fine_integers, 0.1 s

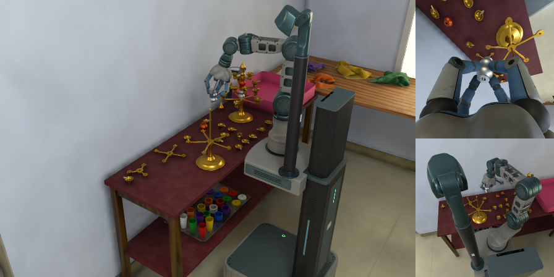R 462 -9 347, 27 14 -95, -19 98 9, 26, tips 0 -22 157, 22 0 157, 0 23 157, -25 0 158. Base. Camera -709 1617 1273, 51 -69 -51, -80 -60 0
46197,-884,34750,-2535,28418,1651,2630,0,-2197,15728,2237,0,15664,0,2334,15737,-2457,0,15750,0,0,0

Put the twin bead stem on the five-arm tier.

43152,4058,37813,-4731,27977,2148,1159,0,-1023,15207,678,0,14869,-200,439,14746,-545,0,14864,0,0,1
